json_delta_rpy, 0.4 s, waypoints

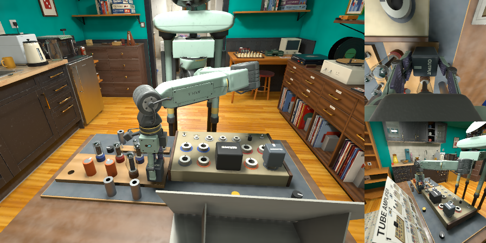R 715 -132 69, 0 0 -100, 100 -5 0, 60. Base. Camera 1203 -13 514, -88 -4 -48, -4 100 -2

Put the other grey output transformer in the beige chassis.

{"arm": {"position": {"x": 0.0, "y": 0.0, "z": 0.2}, "grip": 0.08}, "base": {"forward": -0.1, "left": 0.2, "turn_left": 0.0}}
